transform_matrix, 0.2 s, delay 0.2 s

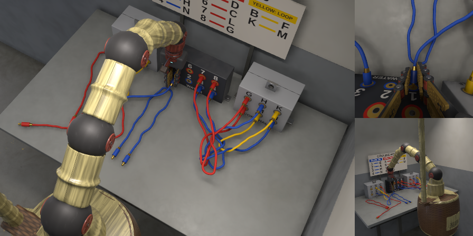R 728 89 52, -4 -1 -100, -13 99 0, 16. Base. Camera -112 -385 1450, 44 23 -87, 50 -86 2
matrix: -0.991 -0.130 -0.043 0.728 -0.130 0.991 -0.009 0.089 0.044 -0.004 -0.999 0.052; gripper: 0.016
base: 0.000 0.000 0.000

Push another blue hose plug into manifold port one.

matrix: -0.990 -0.136 -0.024 0.734 -0.136 0.991 -0.009 0.090 0.025 -0.006 -1.000 0.062; gripper: 0.007
